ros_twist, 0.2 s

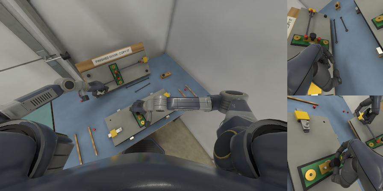R 315 38 75, 0 1 -100, 34 94 1, 10, tips 10 30 107, 19 64 109, 7 45 63, -10 43 55, -22 42 51. L 441 281 109, 0 0 -100, -71 71 0, 8, tips 17 -31 106, 18 -64 108, 6 -43 74, -10 -40 66, -22 -39 59. Base. Head 0 60. Camera 99 2 692, 50 0 -87, 0 -100 0

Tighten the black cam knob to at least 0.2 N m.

right_twist: {linear: {x: 0.000, y: 0.000, z: 0.000}, angular: {x: 0.00, y: 0.00, z: 0.00}}
right_gripper: {position: 0.000}
right_thumb: {thumb_x: 0.005, thumb_y: 0.004, thumb_z: -0.007}
right_index: {index_x: 0.000, index_y: 0.000, index_z: 0.000}
right_middle: {middle_x: 0.000, middle_y: 0.000, middle_z: 0.000}
right_ring: {ring_x: 0.000, ring_y: 0.000, ring_z: 0.000}
right_little: {little_x: 0.000, little_y: 0.000, little_z: 0.000}
left_twist: {linear: {x: 0.000, y: 0.000, z: 0.000}, angular: {x: 0.00, y: 0.00, z: 0.00}}
left_gripper: {position: 0.007}
left_thumb: {thumb_x: 0.000, thumb_y: 0.000, thumb_z: 0.000}
left_index: {index_x: 0.000, index_y: 0.000, index_z: 0.000}
left_middle: {middle_x: 0.000, middle_y: 0.000, middle_z: 0.000}
left_ring: {ring_x: 0.000, ring_y: 0.000, ring_z: 0.000}
left_little: {little_x: 0.000, little_y: 0.000, little_z: 0.000}
cmd_vel: {linear: {x: 0.000, y: 0.000}, angular: {z: 0.00}}
head: {pan: 0.00, tilt: 0.00}
